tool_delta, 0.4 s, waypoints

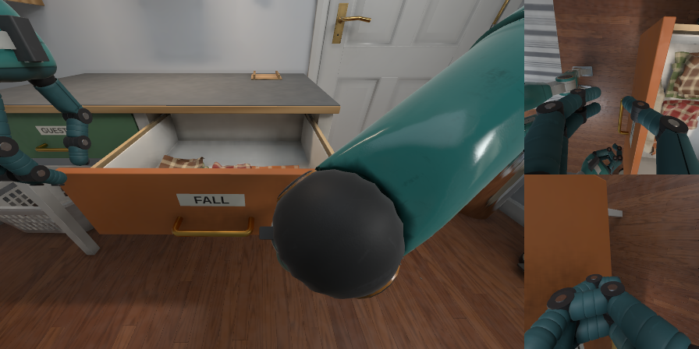R 43 287 208, 0 82 57, 0 57 -82, 0, tips 0 2 128, 12 -34 63, -12 -34 63. L -236 118 185, 0 100 -8, 0 8 100, 27, tips 0 23 146, 12 -22 147, -12 -22 147. Base. Head 0 36. Camera 329, 0 59 81, 100 0 0

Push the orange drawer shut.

R500495502500500500500t500499501i500526462m500530464 L500500500500500500501t500500500i500500500m500500500 E500500
